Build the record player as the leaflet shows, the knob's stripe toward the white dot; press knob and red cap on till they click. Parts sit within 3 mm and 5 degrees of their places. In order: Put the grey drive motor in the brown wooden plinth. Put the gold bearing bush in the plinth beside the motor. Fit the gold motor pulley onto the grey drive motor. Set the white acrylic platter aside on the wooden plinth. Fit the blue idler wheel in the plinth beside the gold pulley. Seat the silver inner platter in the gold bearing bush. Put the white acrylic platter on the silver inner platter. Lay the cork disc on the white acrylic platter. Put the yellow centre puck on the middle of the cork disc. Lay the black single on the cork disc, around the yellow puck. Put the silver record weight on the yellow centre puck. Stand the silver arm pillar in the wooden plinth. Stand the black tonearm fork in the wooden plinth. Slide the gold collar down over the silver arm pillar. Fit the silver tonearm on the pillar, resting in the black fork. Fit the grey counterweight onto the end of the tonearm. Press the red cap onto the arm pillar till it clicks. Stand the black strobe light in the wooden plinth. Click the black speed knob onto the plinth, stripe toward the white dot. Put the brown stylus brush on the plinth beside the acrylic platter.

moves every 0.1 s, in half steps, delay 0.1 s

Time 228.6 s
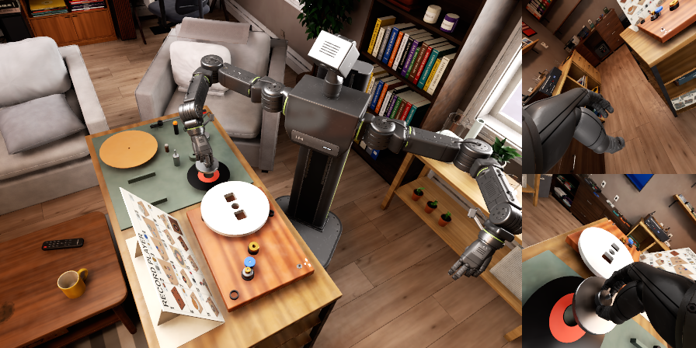C546 R463732486500600501548501412021t513521604i521555606m505554605r491536547l482535543e460686579 L660721376500600500573500568042t512488604i520433605m505433605r492466556l482467550e690685462

R555494406
R555494406
R555492406
R555492406
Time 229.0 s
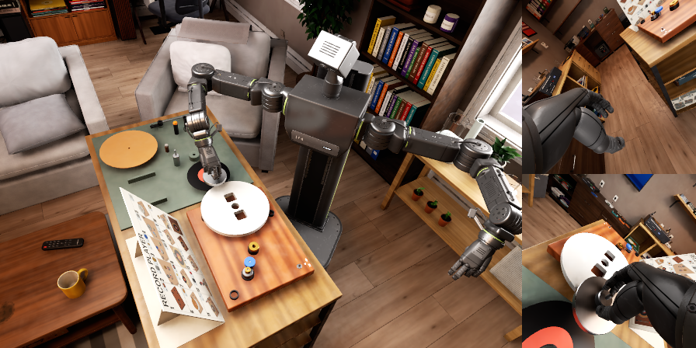C546 R472732470500600501548501412021t513521604i519555606m505554605r491536547l482535543e452688565 L660721376500600500573500568042t512488604i520433605m505433605r492466556l482467550e690685462

R555492406
R555492406
R555492406
R555492406e495504388
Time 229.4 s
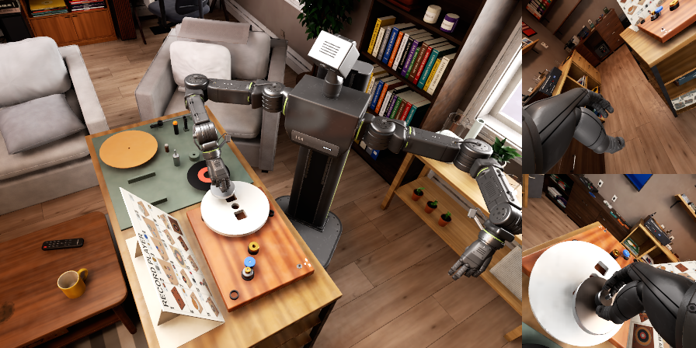C546 R481731455500600501548500412021t513521604i519555606m505554605r491536547l482535543e448690547 L660721376500600500573500568042t512488604i520433605m505433605r492466556l482467550e690685462

R555494406e502500387
R555494406e507498390
R555494406e514496389
R553492407
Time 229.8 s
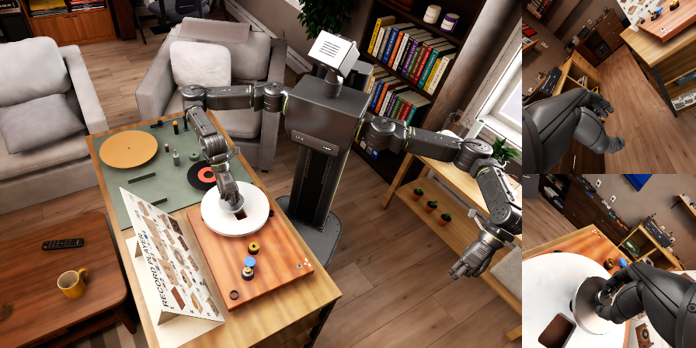C546 R490730439500600500548500412021t513521604i519555606m505554605r491536547l482535543e448691529 L660721376500600500573500568042t512488604i520433605m505433605r492466556l482467550e690685463

R553492407
R553492407
R553494407t501518495
R553494407499500499500
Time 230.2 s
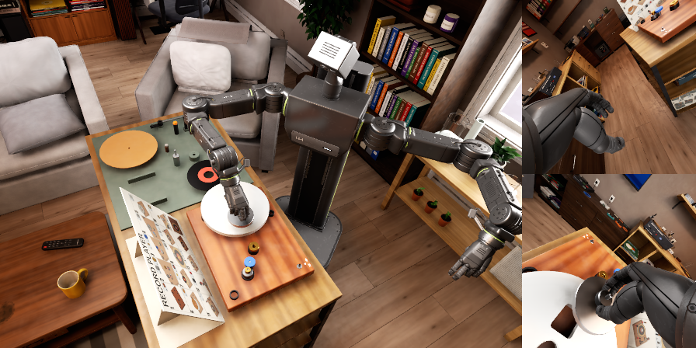C546 R498730425500600501548500412021t513521604i519555606m505554605r491536547l482535543e452690511 L660721376500600500573500568042t512488604i520433605m505433605r492466556l482467550e690686463

R553494407
R549500411
R540516431
R524530456e530510459
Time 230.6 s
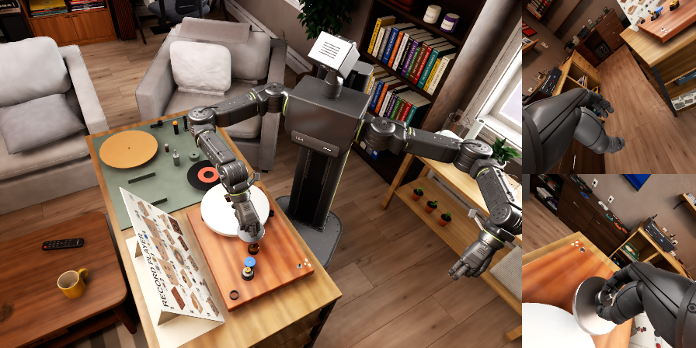C546 R507729408501600501548500413021t512521604i519555606m505554605r491536547l482535543e459691496 L661721376500600500573500568042t512488604i520433605m505433605r492466556l482467550e690686463

R512528478
R502518493
hold
hold
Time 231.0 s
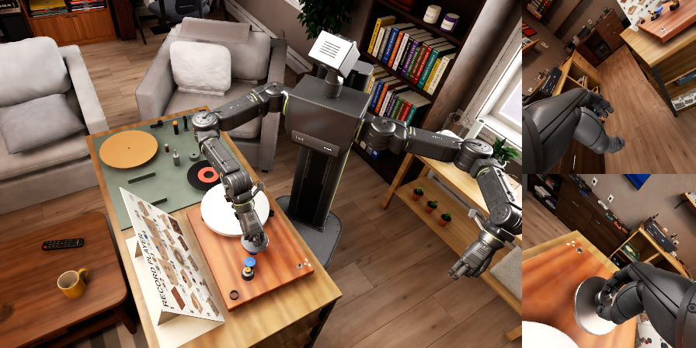C546 R510734404501600500548500412021t512521604i519555606m505554605r491536547l482535543e463692490 L660721376500600500573500568042t512488604i520433605m505433605r492466556l482467550e690685463

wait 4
R498496504
hold
R498496504
R498496504
hold
hold
R498498504
